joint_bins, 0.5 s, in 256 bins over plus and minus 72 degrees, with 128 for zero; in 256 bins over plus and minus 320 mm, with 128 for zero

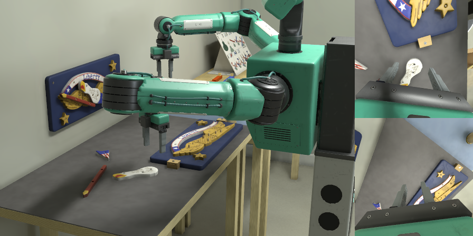R joints 115 46 -108 93 -73 90 92, 619 -283 231, 0 0 -100, -75 -67 0, 36. L joints 101 42 -106 123 92 -78 -37, 464 148 91, 0 -1 -100, -89 45 0, 78. Torso joints 610. Base. Camera -252 1619 715, 37 -88 -31, -92 -39 0

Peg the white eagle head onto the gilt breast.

128 128 128 128 128 128 128 83 120 134 121 124 118 134 110 180 129 128 128 128
